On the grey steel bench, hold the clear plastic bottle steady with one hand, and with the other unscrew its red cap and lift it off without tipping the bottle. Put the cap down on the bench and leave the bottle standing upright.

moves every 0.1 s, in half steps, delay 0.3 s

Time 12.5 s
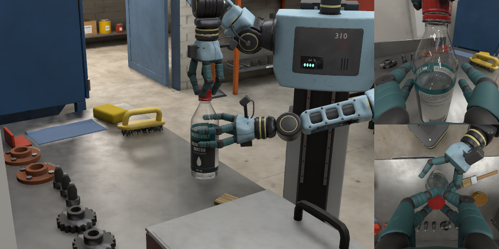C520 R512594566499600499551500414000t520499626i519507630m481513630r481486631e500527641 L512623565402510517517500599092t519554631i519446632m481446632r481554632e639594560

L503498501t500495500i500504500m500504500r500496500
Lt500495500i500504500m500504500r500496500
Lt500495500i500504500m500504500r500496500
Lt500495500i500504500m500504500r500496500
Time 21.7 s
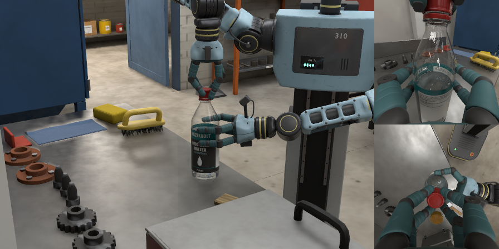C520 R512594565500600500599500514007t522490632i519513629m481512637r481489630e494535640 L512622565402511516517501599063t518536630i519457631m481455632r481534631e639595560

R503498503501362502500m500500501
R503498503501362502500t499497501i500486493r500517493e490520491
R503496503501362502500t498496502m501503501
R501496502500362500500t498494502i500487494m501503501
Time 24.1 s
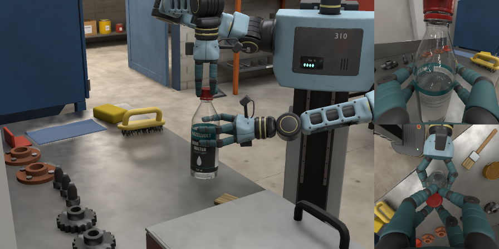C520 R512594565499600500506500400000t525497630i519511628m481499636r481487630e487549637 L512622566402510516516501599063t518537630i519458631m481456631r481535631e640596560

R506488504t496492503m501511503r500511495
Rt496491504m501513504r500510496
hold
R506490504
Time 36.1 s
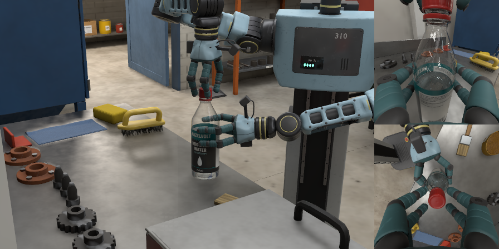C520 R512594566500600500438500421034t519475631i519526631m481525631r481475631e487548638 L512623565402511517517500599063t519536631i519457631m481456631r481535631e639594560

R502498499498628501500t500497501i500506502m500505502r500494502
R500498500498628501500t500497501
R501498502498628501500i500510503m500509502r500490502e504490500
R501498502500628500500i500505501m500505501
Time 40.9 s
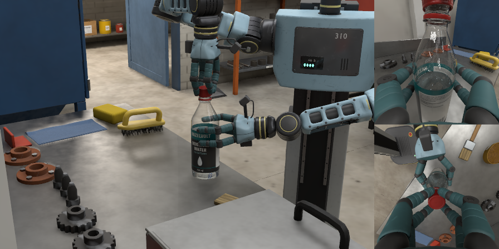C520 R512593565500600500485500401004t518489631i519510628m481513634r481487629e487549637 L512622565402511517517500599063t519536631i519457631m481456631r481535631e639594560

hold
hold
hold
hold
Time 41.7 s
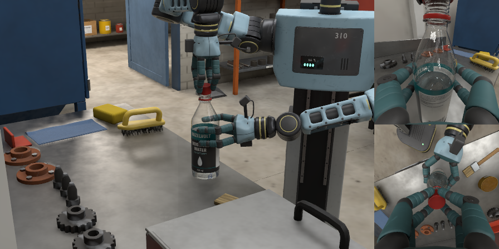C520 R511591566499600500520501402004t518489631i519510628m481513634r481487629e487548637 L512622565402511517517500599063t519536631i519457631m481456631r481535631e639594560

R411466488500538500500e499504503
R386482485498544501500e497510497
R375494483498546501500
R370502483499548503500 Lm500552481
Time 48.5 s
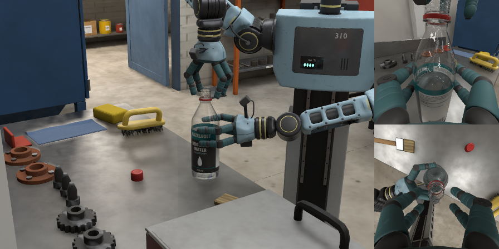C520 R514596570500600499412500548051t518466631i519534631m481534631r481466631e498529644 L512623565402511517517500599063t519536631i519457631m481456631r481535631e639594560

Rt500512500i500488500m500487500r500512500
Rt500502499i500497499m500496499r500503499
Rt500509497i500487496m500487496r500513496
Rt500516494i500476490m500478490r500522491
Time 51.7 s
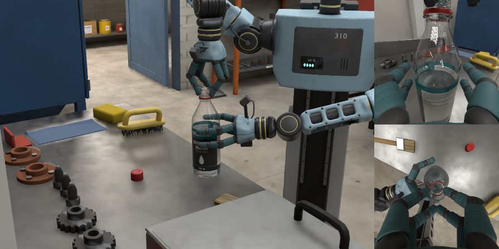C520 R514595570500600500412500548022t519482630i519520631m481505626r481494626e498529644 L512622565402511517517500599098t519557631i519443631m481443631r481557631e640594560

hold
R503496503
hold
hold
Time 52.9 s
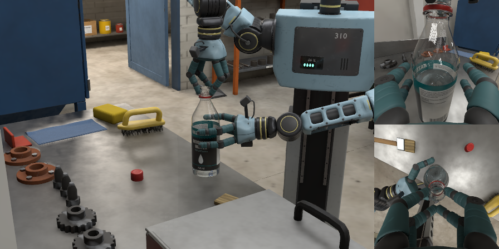C520 R514594570500600500412500548022t519482630i519520631m481505626r481494626e498529644 L512623565402511517517500599098t519557631i519443631m481443631r481557631e640594560

R424492546 L540494497
R407494552 L550494495
R398496558501498502500 L555492493
R396496559 L558492494
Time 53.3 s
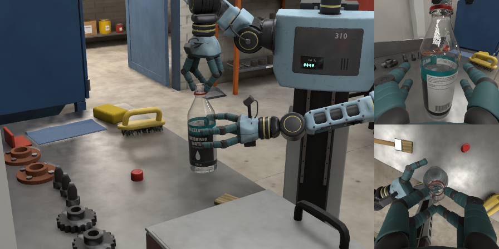C520 R508592573501600499412501548022t518482630i519520631m481505626r481494626e495533651 L516622565402511517517500599098t519557631i519443631m481443631r481557631e644594558

R396496559 L552492494
R397496561e490538545 L543494496
R395496561e497526540 L532496498
R393496562e503514533 L521498498
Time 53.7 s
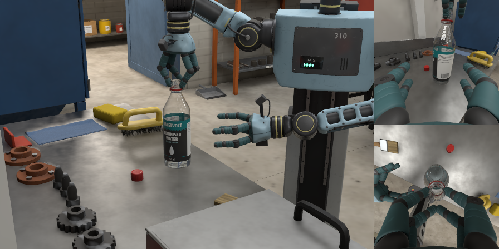C520 R490592583501600499412501548022t518481630i519520631m481505626r481494626e490543661 L524621563402511517517500599098t519557631i519443631m481443631r481557631e654594556

R393496562501498502500e504508526 L513498501
R393496560
R393494560
R393494562
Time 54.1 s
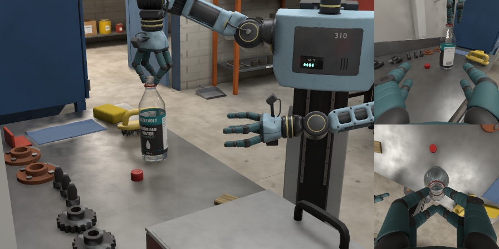C520 R472592592501600499412501547022t518481630i519520631m481505626r481494626e490547668 L529621563402511517517500599098t519557631i519443631m481443631r481557631e657594555

R393494562
R395494561
R395494561500498504500
R395496561
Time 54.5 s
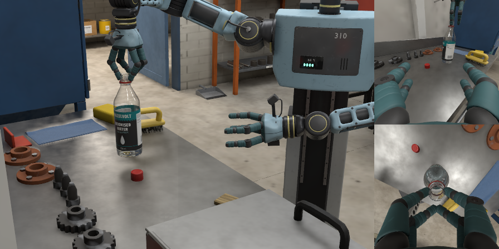C520 R453592603502600499412502547022t518481630i519520631m481505626r481494626e490548669 L530621562402511517517500599098t519557631i519443631m481443631r481557631e658593555

R398496558
R407498552
R427506544
R449514533
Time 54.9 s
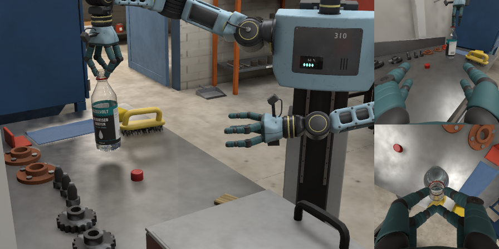C520 R435593613501600499411501546022t518481630i519520631m481505626r481494626e488551666 L530621562402511517517500599098t519557631i519443631m481443631r481557631e658593555

R472516522
R489514511
R501506504501498502500
R505500502
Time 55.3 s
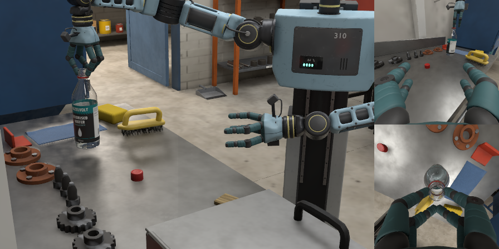C520 R422595620501600499411501546022t518481630i519520631m481505626r481494626e486553661 L530621562402511517517500599098t519557631i519443631m481443631r481557631e658593555

hold
hold
hold
hold
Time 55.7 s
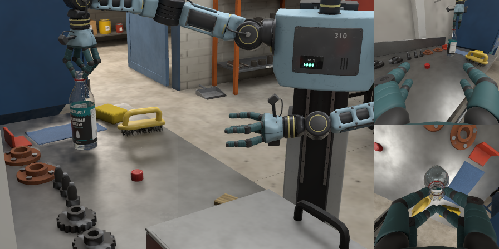C520 R421596620500600500411500545022t518481630i519519630m481505626r481494626e486554661 L530621562402510517517500599098t519557631i519443631m481443631r481557631e658593555

R503502503t500511496i500482493m500492496r500508496
Rt500499500i500501500m500501500r500501500
Rt500498500i500502500m500502500r500498500
Rt500496500i500504500m500504500r500496500
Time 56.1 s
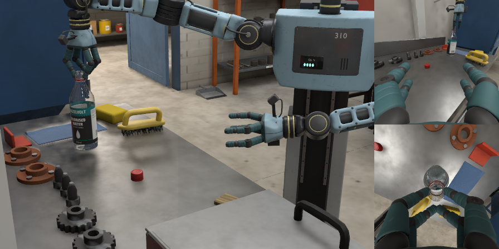C520 R421596620500600499411500545022t518481630i519519630m481505626r481494626e486554661 L530621562402510517517500599098t519557631i519443631m481443631r481557631e657593555

Rt500490500i500510500m500514502r500485502
Rt500477500i500521500m500527504r500472504
Rt500476499i500516500m500527504r500473504
Rt500482499m500520503r500480503
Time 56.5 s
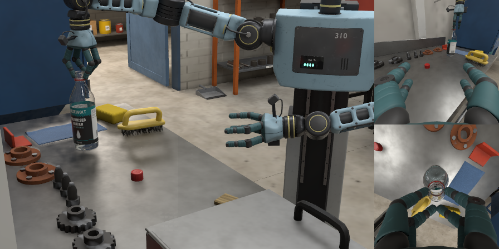C520 R421597620500600499411500545029t518477631i519523631m481509626r481491626e486554661 L530621562402511517517500599098t519557631i519443631m481443631r481557631e657593555

Rt500499500m500511501r500489501
Rt500506500m500506500
Rt500507501m500503500
Rm500502500
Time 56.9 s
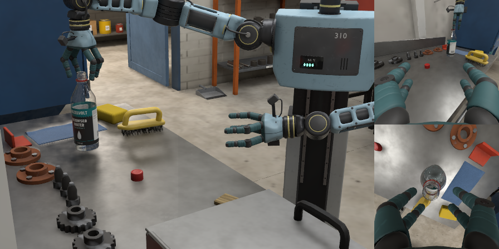C520 R421597620500600500411500545071t518452630i519539631m481535631r481464631e486554661 L530621563402510517517500599098t519557631i519443631m481443631r481557631e657593555

Rr500499500
hold
hold
hold
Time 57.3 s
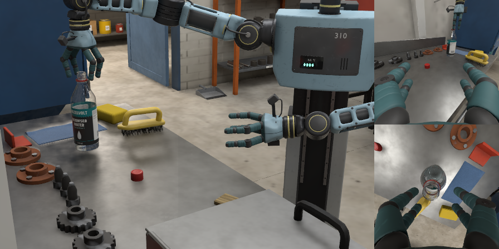C520 R421597620500600500411500545064t518459631i519540631m481539631r481461631e486554661 L530621562402511517517500599098t519557631i519443631m481443631r481557631e657593555

R505490502
R505478502
R506454504
R509426505
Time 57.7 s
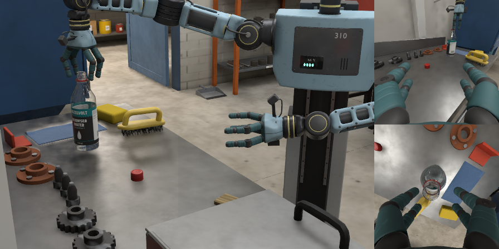C520 R421597620500600500411500545064t518460631i519540631m481540631r481461631e486554661 L530621562402511517517500599098t519557631i519443631m481443631r481557631e657593555

R520408507
R540404510
R550418512e520462522
R546442514e519468525
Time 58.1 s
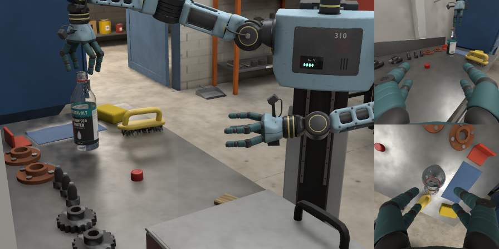C520 R421588620500600500411500545064t518460631i519540631m481540631r481460631e487549658 L530621562402511517517500599098t519557631i519443631m481443631r481557631e657593555

R533466513
R518484508
hold
hold
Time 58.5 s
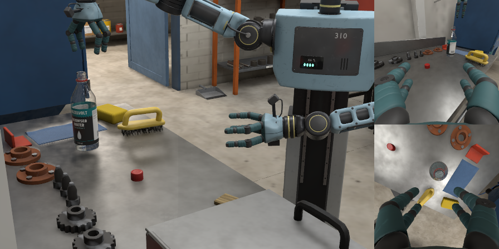C520 R428575622499600499411500545064t518460631i519540631m481540631r481460631e490543662 L530621563402510517517500599098t519557631i519443631m481443631r481557631e657593555

hold
hold
hold
hold
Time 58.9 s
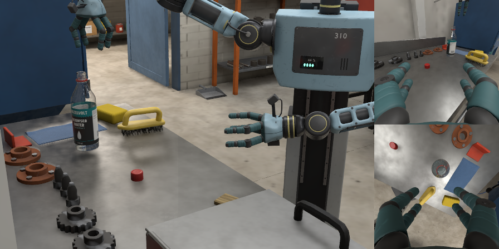C520 R429574622500600500411500545064t518460631i519540631m481540631r481460631e490543663 L530621562402511517517500599098t519557631i519443631m481443631r481557631e657593555

R505498502
hold
hold
hold
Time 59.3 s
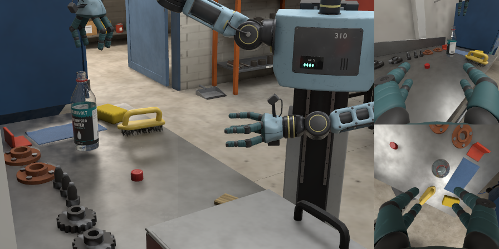C520 R429574622500600500411500545064t518460631i519540631m481540631r481460631e490543663 L530621562402511517517500599098t519557631i519443631m481443631r481557631e657593555

hold
R503498501
hold
hold
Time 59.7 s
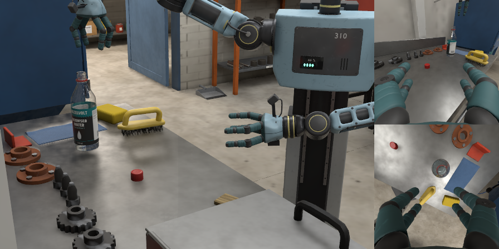C520 R430574622500600500411500545064t518460631i519540631m481540631r481460631e491543663 L530621562402511517517500599098t519557631i519443631m481443631r481557631e657593555

hold
hold
hold
hold
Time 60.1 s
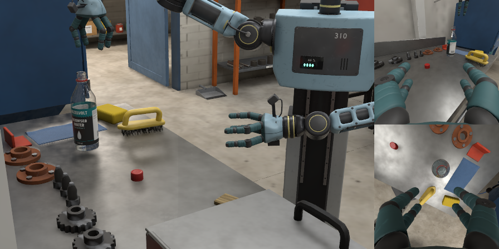C520 R429574622500600500411500545064t518460631i519540631m481540631r481460631e490543663 L530621562402511517517500599098t519557631i519443631m481443631r481557631e657593555

hold
hold
hold
hold
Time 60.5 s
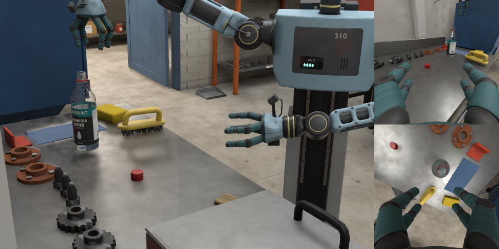C520 R429574622500600500411500545064t518460631i519540631m481540631r481460631e490543663 L530621562402511517517500599098t519557631i519443631m481443631r481557631e657593555

hold
hold
hold
hold
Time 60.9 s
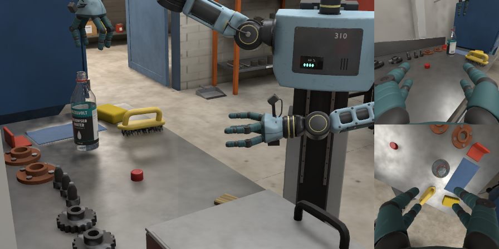C520 R429574622500600500411500545064t518460631i519540631m481540631r481460631e490543663 L530621562402511517517500599098t519557631i519443631m481443631r481557631e657593555

done
